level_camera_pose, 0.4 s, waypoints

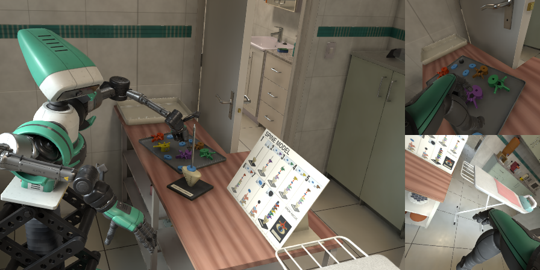R -140 731 890, 0 100 0, 100 0 2, 96, tips 15 -12 123, 21 106 124, 4 106 125, -13 107 122, -28 104 102. L -5 855 1759, 36 93 6, 15 0 -99, 42, tips 15 -7 124, 15 -86 125, 6 -43 74, -9 -40 66, -21 -39 60. Base. Camera 958, 3 41 91, 100 -7 0
R465683472500600500600500502096t500500500i500500500m500500500r500500500l500500500 L499714690536593506515500401042t500500500i500500500m500500500r500500500l500500500 B500500500

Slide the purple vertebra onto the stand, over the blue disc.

L500722704533593516542501409043
